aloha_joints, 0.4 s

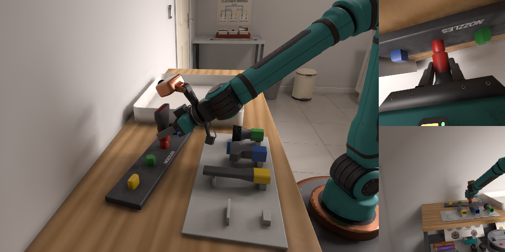R joints -40 0 122 -78 25 95, 653 377 75, 82 15 -56, -18 98 0, 36. Camera 237 963 460, 43 -78 -46, -88 -48 -1
[-0.697, -0.002, 2.133, -1.365, 0.431, 1.649, 0.33]

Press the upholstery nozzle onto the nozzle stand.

[-0.697, 0.020, 2.160, -1.475, 0.422, 1.768, 0.00]
